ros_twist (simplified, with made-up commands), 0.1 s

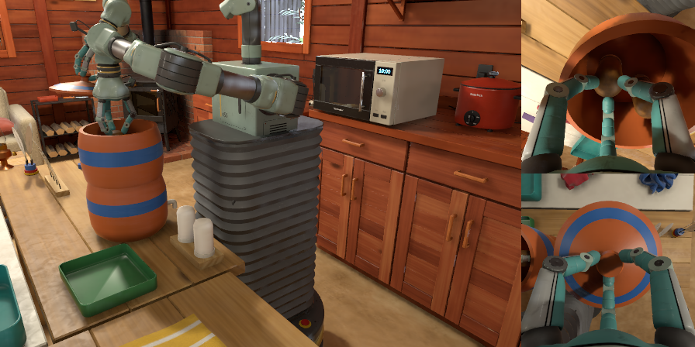R 476 -295 429, 54 2 -84, -39 -88 -27, 28, tips 0 -21 145, 21 13 146, -17 11 145. L 475 -39 300, 0 -8 -100, -89 46 -4, 31, tips 0 24 147, 20 -11 146, -21 -12 146. Base. Camera 794 1104 579, -55 -76 -35, -81 59 0

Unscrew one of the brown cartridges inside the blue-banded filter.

right_twist: {linear: {x: 0.000, y: 0.000, z: 0.000}, angular: {x: 0.00, y: 0.00, z: 0.00}}
right_gripper: {position: 0.013}
right_thumb: {thumb_x: 0.000, thumb_y: 0.000, thumb_z: 0.000}
right_index: {index_x: 0.000, index_y: 0.000, index_z: 0.000}
right_middle: {middle_x: 0.000, middle_y: 0.000, middle_z: 0.000}
left_twist: {linear: {x: 0.000, y: 0.000, z: 0.000}, angular: {x: 0.01, y: 0.16, z: 1.86}}
left_gripper: {position: 0.013}
left_thumb: {thumb_x: 0.000, thumb_y: 0.000, thumb_z: 0.000}
left_index: {index_x: 0.014, index_y: -0.008, index_z: 0.004}
left_middle: {middle_x: -0.011, middle_y: -0.010, middle_z: 0.005}
cmd_vel: {linear: {x: 0.000, y: 0.000}, angular: {z: 0.00}}
